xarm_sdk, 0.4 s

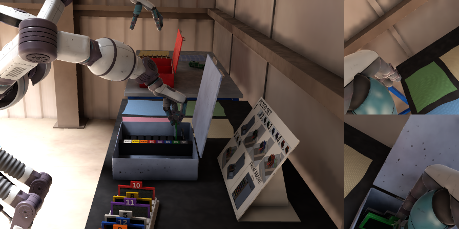R 828 -249 970, 7 1 -100, 99 -15 6, 0, tips 22 48 153, 25 68 155, 9 56 78. L 686 307 1282, 0 0 -100, -100 0 0, 119, tips 21 13 152, 30 -130 154, 6 -130 154. Base. Camera 745 -1747 1535, 4 94 -34, 100 -3 3
right.set_servo_cartesian([828.3, -249.2, 970.0, 176.4, -1.3, 81.7])
right.set_gripper_position(0)
right.move_thumb(21.6, 47.5, 152.9)
right.move_index(24.9, 67.6, 155.1)
right.move_middle(8.8, 55.6, 78.4)
left.set_servo_cartesian([686.1, 306.8, 1281.6, -180.0, 0.0, -90.0])
left.set_gripper_position(850)
left.move_thumb(21.4, 13.5, 151.9)
left.move_index(29.9, -129.6, 153.6)
left.move_middle(5.8, -130.1, 154.5)
base.move(0.0, 0.0, 0.0)

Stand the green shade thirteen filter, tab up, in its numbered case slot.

right.set_servo_cartesian([827.6, -249.3, 965.0, 175.9, -1.5, 81.5])
right.move_thumb(25.1, 64.5, 146.8)
right.move_index(27.6, 50.8, 147.8)
right.move_middle(8.8, 55.6, 79.1)
left.set_servo_cartesian([686.1, 306.6, 1281.7, -180.0, -0.1, -90.0])
base.move(-0.1, 0.0, 0.0)
